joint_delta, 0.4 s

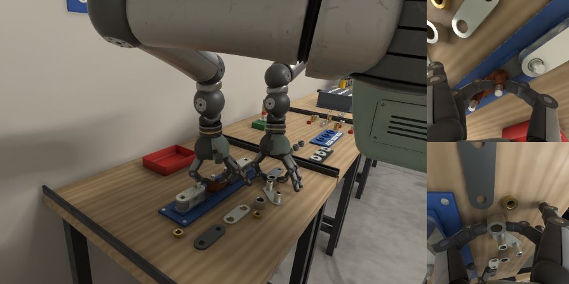R joints 95 40 -120 126 -57 -2 -17, 343 -133 12, -17 17 -97, -98 -16 14, 25, tips 0 -24 129, 23 77 145, 0 19 130, -23 78 145. L joints 94 18 -111 105 -65 3 41, 444 32 32, -8 -8 -99, 70 70 -11, 11, tips 0 18 129, 23 -94 136, 0 -11 130, -23 -93 137. Torso joints 764. Base. Camera 54 580 415, 55 -75 -36, -79 -61 6

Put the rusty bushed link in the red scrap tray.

R500500500501500500500486t500513494i500501500m500481490r500500500 L522508519518482520513489t500478486i500508505m500532473r500507505
